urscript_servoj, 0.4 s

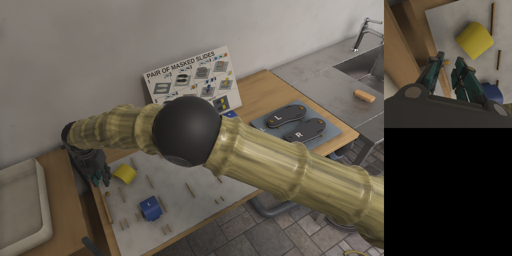R joints 119 -12 -16 65 24 -57 57, 951 -181 87, 0 0 -100, -92 -39 0, 28. Torso joints 651. Base. Camera 392 133 853, 33 -62 -71, -91 -41 -7
servoj([2.0692, -0.2160, -0.2774, 1.1362, 0.4185, -0.9985, 0.9871])
rq_move(191)
set_torso([0.651])
set_base([0.000, 0.000, 0.0000])

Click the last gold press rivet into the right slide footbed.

servoj([2.0602, -0.2258, -0.2956, 1.1411, 0.4478, -0.9885, 0.9695])
set_base([0.000, 0.000, 0.0002])
